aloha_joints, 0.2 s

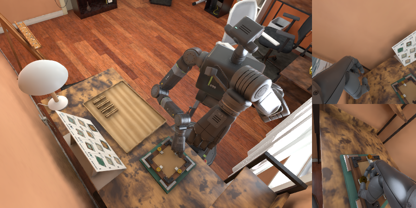R joints 25 22 -51 115 17 -78 30, 394 -23 56, 0 1 -100, 87 49 0, 10, tips 17 29 107, 18 64 108, 6 44 64, -9 41 57, -21 41 52. L joints 121 -1 -56 32 65 -98 18, 581 35 621, 0 0 -100, -97 25 0, 6, tips 17 -32 106, 18 -62 108, 6 -43 74, -10 -41 66, -22 -39 59. Torso joints 319. Base. Camera 893 35 1145, -53 -27 -81, -56 82 8
[2.119, -0.018, -0.973, 0.566, 1.129, -1.713, 0.308, 0.06, 0.017, -0.032, 0.106, 0.018, -0.062, 0.108, 0.006, -0.043, 0.074, -0.010, -0.041, 0.066, -0.022, -0.039, 0.059, 0.441, 0.388, -0.888, 2.007, 0.288, -1.355, 0.516, 0.10, 0.017, 0.029, 0.107, 0.018, 0.064, 0.108, 0.006, 0.044, 0.064, -0.009, 0.041, 0.057, -0.021, 0.041, 0.052, 0.319, 0.000, 0.000, 0.000]

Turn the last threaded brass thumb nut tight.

[2.119, -0.019, -0.973, 0.564, 1.129, -1.711, 0.307, 0.06, 0.017, -0.032, 0.107, 0.017, -0.062, 0.108, 0.006, -0.043, 0.074, -0.010, -0.041, 0.066, -0.021, -0.039, 0.059, 0.355, 0.210, -0.880, 1.989, -0.111, -1.622, 0.883, 0.00, 0.019, 0.039, 0.102, 0.020, 0.052, 0.102, 0.006, 0.045, 0.063, -0.010, 0.041, 0.057, -0.021, 0.042, 0.051, 0.319, 0.000, 0.000, 0.000]
